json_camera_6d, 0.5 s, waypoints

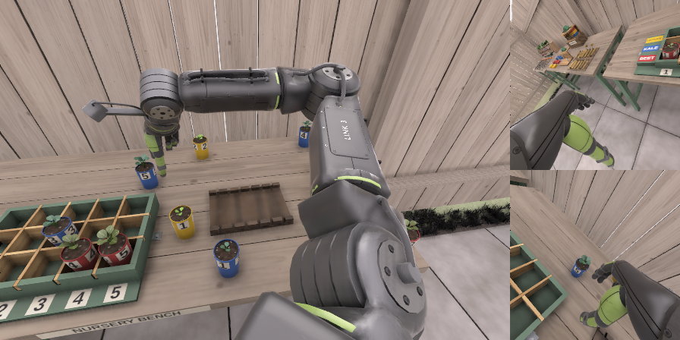R -233 -20 554, -10 81 57, -45 -55 70, 67, tips 15 6 125, 24 88 126, 6 88 126, -10 40 66, -22 39 60. L -538 284 39, 0 78 62, 90 27 -35, 96, tips 15 12 123, 21 -106 124, 4 -106 125, -13 -107 122, -28 -104 102. Base. Head -59 38. Camera 1287, 0 -79 -61
{"right": {"position": [-0.233, -0.020, 0.554], "rotation": [-0.889, 0.190, -0.418, -0.449, -0.549, 0.705], "gripper": 0.067, "thumb": [0.015, 0.006, 0.125], "index": [0.024, 0.088, 0.126], "middle": [0.006, 0.088, 0.126], "ring": [-0.010, 0.040, 0.066], "little": [-0.022, 0.039, 0.060]}, "left": {"position": [-0.538, 0.284, 0.039], "rotation": [0.441, -0.556, 0.704, 0.897, 0.275, -0.346], "gripper": 0.096, "thumb": [0.015, 0.012, 0.123], "index": [0.021, -0.106, 0.124], "middle": [0.004, -0.106, 0.125], "ring": [-0.013, -0.107, 0.122], "little": [-0.028, -0.104, 0.102]}, "base": [0.000, 0.000, 0.000], "head": [-1.025, 0.659]}

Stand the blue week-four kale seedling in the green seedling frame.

{"right": {"position": [-0.075, -0.094, 0.649], "rotation": [-0.991, -0.068, -0.118, -0.052, -0.611, 0.790], "gripper": 0.068, "thumb": [0.015, 0.006, 0.125], "index": [0.024, 0.088, 0.126], "middle": [0.006, 0.088, 0.126], "ring": [-0.010, 0.040, 0.067], "little": [-0.020, 0.039, 0.060]}, "left": {"position": [-0.538, 0.284, 0.039], "rotation": [0.441, -0.557, 0.704, 0.897, 0.275, -0.345], "gripper": 0.096, "thumb": [0.015, 0.012, 0.123], "index": [0.021, -0.106, 0.124], "middle": [0.004, -0.106, 0.125], "ring": [-0.013, -0.107, 0.122], "little": [-0.028, -0.104, 0.102]}, "base": [0.000, 0.000, 0.000], "head": [-1.025, 0.659]}
